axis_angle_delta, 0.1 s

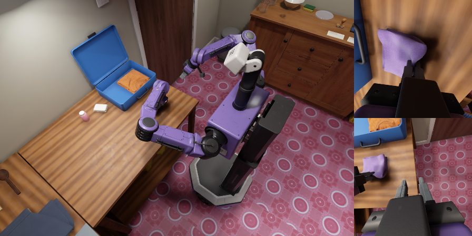R 480 -138 164, 46 9 -89, 8 -99 -6, 31. L 528 84 42, 23 0 -97, -97 0 -23, 9. Base. Camera -75 630 1085, 35 -43 -83, -80 -60 -3

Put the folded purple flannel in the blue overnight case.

right position: 0.0 0.0 0.0
left position: 1.2 -0.1 3.1; rotation: 0.00 1.00 0.00 1.8; gripper: 0.4
base: 0.0 0.0 0.0
